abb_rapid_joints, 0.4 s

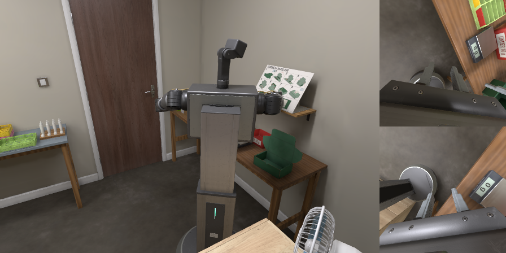R joints 78 19 -99 116 -69 -17 -83, 406 -54 150, 1 24 -97, 100 -8 0, 44. L joints 64 32 -82 118 -71 -39 -19, 477 116 149, 34 -29 -90, -8 -96 28, 40. Torso joints 853. Base. Camera -1133 -20 928, 90 15 -41, 16 -99 -1
T_ROB_R: MoveAbsJ [78.5,18.6,-99.0,115.6,-69.0,-17.4,-82.8], vmax, fine, tool0;
T_ROB_R: g_MoveTo 43.6;
T_ROB_L: MoveAbsJ [64.3,32.4,-82.5,117.9,-70.6,-38.6,-19.2], vmax, fine, tool0;
T_ROB_L: g_MoveTo 40.4;
Set_torso [853.0];
Set_base [0.0,0.0,0.0];

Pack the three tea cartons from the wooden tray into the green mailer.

T_ROB_R: MoveAbsJ [78.5,18.7,-99.0,115.8,-69.0,-17.4,-82.7], vmax, fine, tool0;
T_ROB_L: MoveAbsJ [64.4,32.2,-82.5,117.9,-70.7,-38.7,-19.0], vmax, fine, tool0;
Set_base [-0.6,0.0,10.9];
